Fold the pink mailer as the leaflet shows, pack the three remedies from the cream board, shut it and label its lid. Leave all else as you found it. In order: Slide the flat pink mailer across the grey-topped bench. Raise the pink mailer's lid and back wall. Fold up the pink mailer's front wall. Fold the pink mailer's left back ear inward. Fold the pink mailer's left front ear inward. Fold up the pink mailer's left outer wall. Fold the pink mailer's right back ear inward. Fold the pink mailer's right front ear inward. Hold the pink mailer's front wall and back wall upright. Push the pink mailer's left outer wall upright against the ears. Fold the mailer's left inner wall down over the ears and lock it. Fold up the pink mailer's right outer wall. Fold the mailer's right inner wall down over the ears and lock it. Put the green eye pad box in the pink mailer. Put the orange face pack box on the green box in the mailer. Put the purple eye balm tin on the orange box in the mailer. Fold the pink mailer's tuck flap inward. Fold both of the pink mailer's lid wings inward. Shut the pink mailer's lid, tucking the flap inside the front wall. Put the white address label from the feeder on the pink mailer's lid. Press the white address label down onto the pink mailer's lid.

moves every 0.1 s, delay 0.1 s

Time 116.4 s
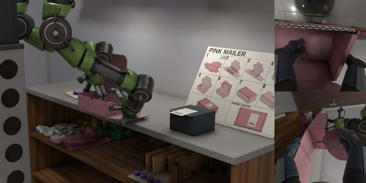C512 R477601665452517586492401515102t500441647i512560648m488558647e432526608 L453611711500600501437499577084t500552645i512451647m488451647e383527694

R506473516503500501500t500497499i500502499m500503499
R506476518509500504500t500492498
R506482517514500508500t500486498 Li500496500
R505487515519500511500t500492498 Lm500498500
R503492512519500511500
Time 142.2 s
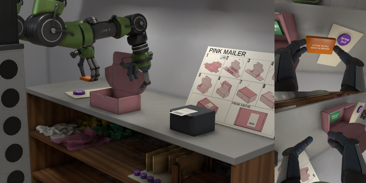C512 R499578666490582557446448566040t500471646i512528647m488528647e426523593 L443588747507600506436500577070t500544645i512457646m488457646e374527693

L543500438
L549500439
L551500439
L551504440
L549511443
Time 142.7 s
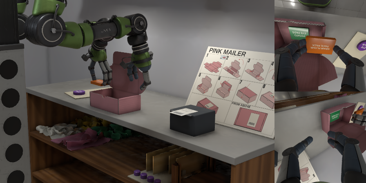C512 R499578666490582556446448566040t500471646i512528647m488528647e426523593 L460588723506600507435499576070t500544645i512457646m488457646e381527695

L541527453
L529547470
L516554485
L507545495
L502528499
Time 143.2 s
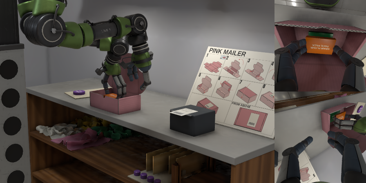C512 R499578666490582557446448566040t500471646i512528647m488528647e426523593 L474602708506600506435499576070t500544645i512457646m488457646e397525693

L500514500
L499505500
hold
hold
hold
hold
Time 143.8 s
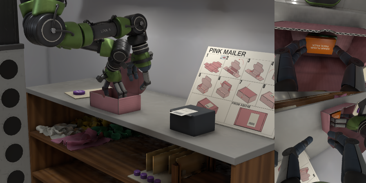C512 R499578666490582557446448566040t500471646i512528647m488528647e426523593 L474607708506600506435500576070t500544645i512457646m488457646e400525693

Lt500494500i500505500m500505500
Lt500499500i500500501m500500501
Lt500501500i500498500m500498500
Lt500503500i500497500m500497500
Lt500504500i500496500m500496500
Lt500505500i500496500m500496500
hold
Lt500502500
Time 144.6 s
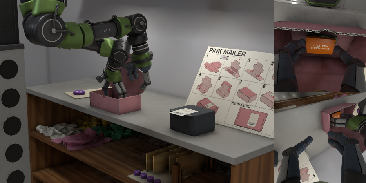C512 R499578666490582557446448566040t500471646i512528647m488528647e426523593 L474607708506600506435500576080t500549645i512452647m488452647e400525693

L499492499
L498480499
L495463501
L490447505
L479447516
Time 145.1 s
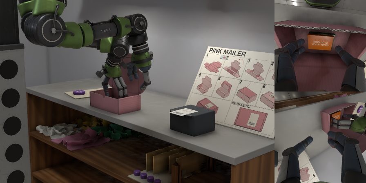C512 R499578666490582557446448566040t500471646i512528647m488528647e426523593 L474600708507600506435500576082t500550645i512451647m488451647e398525693

L467461532
L456479546
L450491555
L448496558
L447498558
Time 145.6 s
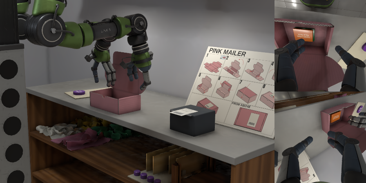C512 R499578666490582557446448566040t500471646i512528647m488528647e426523593 L460588723507600505435500576082t500550645i512451647m488451647e384527695

L448500558
L449502559
L453506561
L459512564
L464518566
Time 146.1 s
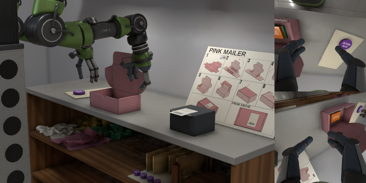C512 R499578666490582557446448566040t500471646i512528647m488528647e426523593 L441589747507600505435501576082t500550645i512451647m488451647e372527692

L469522568
L474522563
L479519553
L485514537
hold
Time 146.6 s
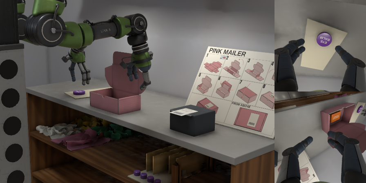C512 R499578666490582557446448566040t500471646i512528647m488528647e426523593 L430597772507600505435501576082t500550645i512451647m488451647e377528694

L496503508
L499500502
hold
hold
L500508498t500497500i500504500m500504500
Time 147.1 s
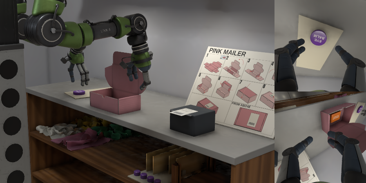C512 R499578666490582557446448566040t500471646i512528647m488528647e426523593 L428598776506600506435500576082t500550645i512451647m488451647e379527696

L501517496t500496500i500502500m500502500
L501525495t500497500i500503500m500503500
L501526495t500496500i500502500m500502500
L501523495t500499500
L500518495i500501500m500501500
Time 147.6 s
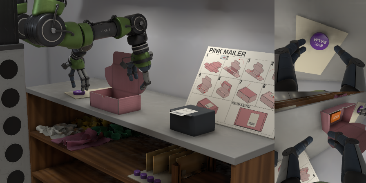C512 R499578666490582557446448566040t500471646i512528647m488528647e426523593 L429606775506600506435500576075t500546645i512454647m488454647e380527697

Lt500501500
L499505498
hold
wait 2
Lt500495500i500504500m500504500
Lt500488500i500512500m500512500
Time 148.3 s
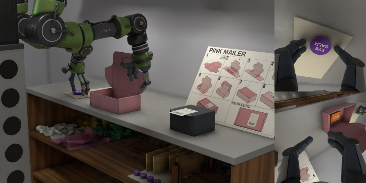C512 R499578666490582557446448566040t500471646i512528647m488528647e426523593 L429610774506600506435500576075t500546645i512454647m488454647e380527698

Lt500488500m500512500
Lt500489500i500512500m500512500
Lt500497500i500502500m500502500
Lt500494499i500504499m500504499
Lt500490498i500507499m500506499
Lt500489498i500508499m500508499
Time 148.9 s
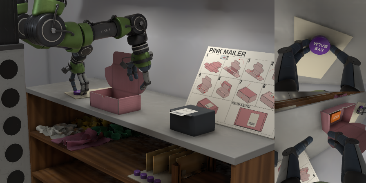C512 R499578666490582557446448566040t500471646i512528647m488528647e426523593 L429610774506600506435500576052t500534645i512465647m488466647e380527698

L500497499t500489498i500510499m500509499
L500487499t500489498m500510498
L500474498
L502456492
L505446483
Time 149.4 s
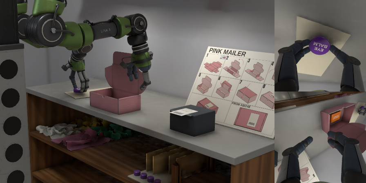C512 R499578666490582557446448566040t500471646i512528647m488528647e426523593 L429605774506600506435500576050t500533645i512466647m488466647e380527697

L512451465
L519464447
L525479435
L530487431
L536492432
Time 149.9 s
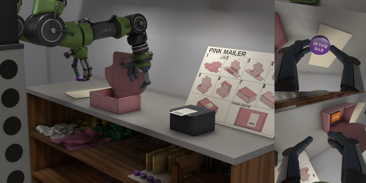C512 R499578666490582557446448566040t500471646i512528647m488528647e426523593 L436589757506600507435499576050t500533645i512466647m488466647e373527691

L542496435
L547498437
L549500439
L551500439
L551501439
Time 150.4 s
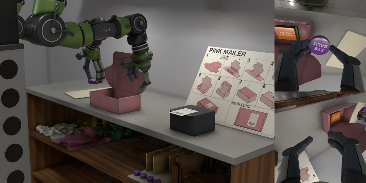C512 R499578666490582556446448566040t500471646i512528647m488528647e426523593 L453588731506600507435499576050t500533645i512466647m488466646e376528694

L551503440
L548509443
L538528457
L526546473
L514548488
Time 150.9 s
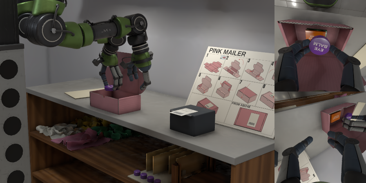C512 R499578666490582557446448566040t500471646i512528647m488528647e426523593 L472593710506600507435499576050t500533645i512466647m488466646e393526694

L506536496
L502520499
hold
hold
hold
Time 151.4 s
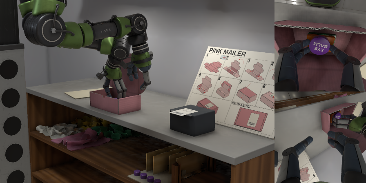C512 R499578666490582557446448566040t500471646i512528647m488528647e426523593 L474604708506600506435500576050t500533645i512466647m488466646e400525693

R499500500
hold
Rt500493500i500507500m500507500 Lt500494499i500505499m500504499
L498500500t500499500i500500501m500500501
Lt500501500i500498500m500498500
Lt500503500i500497500m500497500
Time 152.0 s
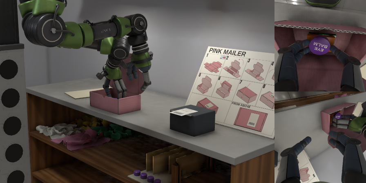C512 R499578666490582557446448566050t500466646i512533647m488533647e426523593 L474604708507600505435500576052t500534645i512465647m488465647e399525693

Lt500504500i500496500m500496500
Ri500501500 Lt500509500i500492500m500493500
Li500491500
Lt500505500i500491500
Lt500502500i500498500
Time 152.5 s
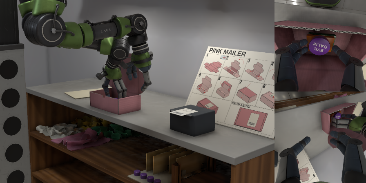C512 R499578666490582557446448566053t500464646i512534647m488534647e426523593 L474605708506600506435500576068t500543645i512457647m488459647e399525693

Li500501500
L499498499
hold
L498490500500500498500i500501500
L497478500500500495500
L492464504498500492500
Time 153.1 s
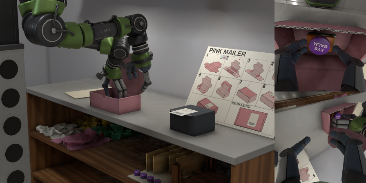C512 R499578666490582557446448566053t500464646i512535647m488534647e426523593 L474604708507600506435500576069t500543645i512457647m488458647e399525693

L483453511494501489500
L471456524489501489500
L459471539482502490500
R497497502501504500500 L451488549477502491500
R495493506502510501500 L449501552473502491500
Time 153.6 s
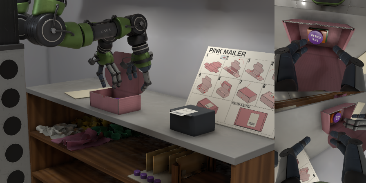C512 R499578666490582557446448566053t500464646i512535647m488534647e426523593 L468589714519598495437516576069t500543645i512457647m488458647e382527695

R492488510504518503500 L455510545472502487500
R489483515506527505500 L466518533471501482500
R486479518507533506500 L477522521474500480500
R484477520508536506500 L485521512479500481500
R483476521508537506500 L491515507486500486500
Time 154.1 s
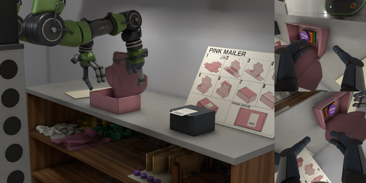C512 R496573670502578562467442574053t500464646i512535647m488534647e427522589 L452593730536583457446556563069t500544645i512457647m488458647e373527691

R484476522509537506500
R484476522509537506500
R484476522509538507500
R484476522509538507500
R484476522508538507500
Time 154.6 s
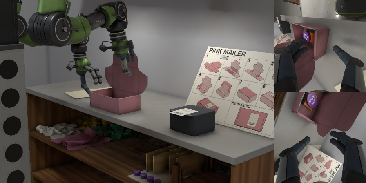C512 R490564679530572562511432573053t500464646i512535647m488534647e434522583 L450596732545572447454569555069t500544645i512457647m488458647e374527691

R483477528508536506500
R482477539508534506500
R480481552506527505500
R479486563504517504500
R481492564502508502500
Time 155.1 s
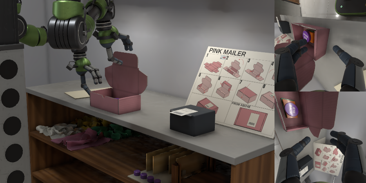C512 R484555692552569550548428550053t500464646i512535647m488534647e445526592 L450596732545572448453569555069t500544645i512457647m488458647e374527691

R484495556501503501500
R489497540
R493498522
hold
hold
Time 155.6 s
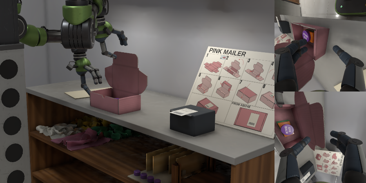C512 R479553713555569547553428545053t500464646i512535647m488534647e450527613 L450596732545572448453569555069t500544645i512457647m488458647e373527691

hold
hold
hold
hold
R504506503t500505500i500495500m500495500 L502500496t500491500i500508500m500508500
R508512506501500499500 L504500493t500488500i500512500m500512500
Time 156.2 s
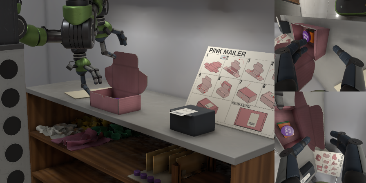C512 R478553714555569547553428545053t500464646i512535647m488534647e450527614 L450596732545572448453569555069t500544645i512457647m488458647e374527691

R512517510t500505500i500495500m500495500 L504502492t500489500i500512500
R514518511t500505500i500495500m500495500 L502505495t500496500i500504500m500503500
R513516510t500505500i500495500m500495500 L501508497t500498500i500503500m500503500
R511513508t500505500i500495500m500495500 L500509499t500496499i500503499m500504499
R506508505t500505500i500495500m500495500 L500509499t500489497i500508498m500509498
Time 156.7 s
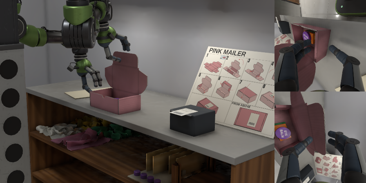C512 R483559717555569547552427545039t500471646i512528647m488528647e450527616 L451598730545572448453569555048t500533645i512468647m488468647e373527691

R503504502t500505500i500495500m500495500 L499508499t500497500i500503500m500503500
Rt500505500i500495500m500495500 L499507499t500502501i500499501m500499501
Rt500505500i500495500m500495500 L499506499i500497501
Rt500505500i500495500m500495500 L500505499
Rt500505500i500495500m500495500 L500505499i500499500m500498500
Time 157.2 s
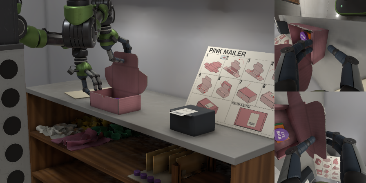C512 R485561719555569548552427545025t500479646i512521647m488521647e450527617 L451601730545572448453569555042t500529645i512471647m488471647e374527691

Rt500505500i500495500m500495500 Lt500501500
Rt500505500i500495500m500495500
Rt500505500i500495500m500495500 Li500502500m500501500
Rt500505500i500495500m500495500 L500502498500500501500m500502500
Rt500505500i500494500m500494500 Li500503500
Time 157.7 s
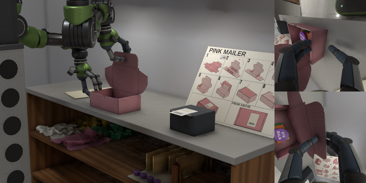C512 R485561719555569548552427545011t500486646i512514647m488514647e450527617 L451602730546572447454570555046t500531645i512468646m488468646e374527691

Rt500501499i500499499m500499499 Li500504500m500503500
Rt500507496i500495497m500495497
R499500499t500513493i500490495m500490495
R497500497502500498500t500517492i500487495m500487495 Li500505500m500504500
R493501494505500495500 Lm500504501
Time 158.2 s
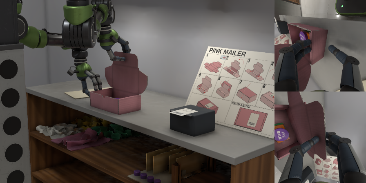C512 R485561719555569547552427545005t500489644i512511646m488511646e450527617 L451602730546571447454570554046t500531645i512468646m488468646e374527692

R489503490508500491500
R486505487511500488500t500513494i500489495m500489495 Li500505500
R484507485513500485500m500488495 Li500506500m500505500
R484509485514500484500i500488495 L500503498
R485513486515500483500
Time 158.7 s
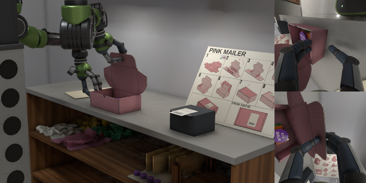C512 R481562716563557554543418537001t500492643i512510646m488510646e449527607 L451602730546571447454570554045t500531645i512469647m488469647e374527692

R486516487516500482500 L500503498
R488520489516499481500t500510496i500487494m500487494
R490523490517499480500m500485493 Li500506500
R493525493517499480500t500506498i500485493m500484492
R496527495517499480500
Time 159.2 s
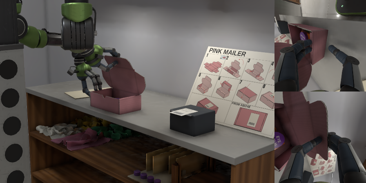C512 R475567711574523563517403515000t500498641i512512647m488512647e453526594 L451601730546571447454570554044t500531645i512470647m488470647e375527692

R499529498517499480500t500502500i500483492m500483492
R501529500517500480500
R503527502517500481500 Lm500504499
R504525503517499482500t500506498i500486494m500486494 Li500506499
R504520503513499485500
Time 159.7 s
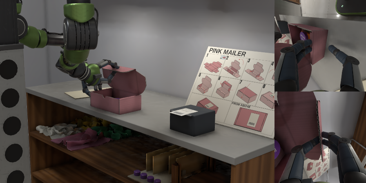C512 R475575711576489564492401493000t500494643i512510646m488510646e453527599 L451601730546571447454570554044t500531645i512470647m488470647e374527692

R504514502509499490500t500509496i500487494m500487494
R502505501501500498500
R500496499495500506500 Lm500504500
R498488497488500513500
R497483496484500518500 Li500506499
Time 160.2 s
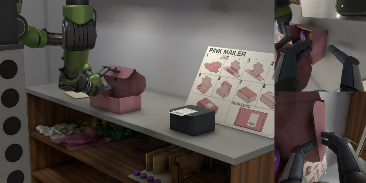C512 R476578712573473563480404483000t500493644i512510646m488510646e451527605 L451601730546571447454570554044t500531645i512470647m488470646e374527692

R496482496484500518500
R496484496487500516500
R497490498492499510500
Li500506499
R500498500498500502500
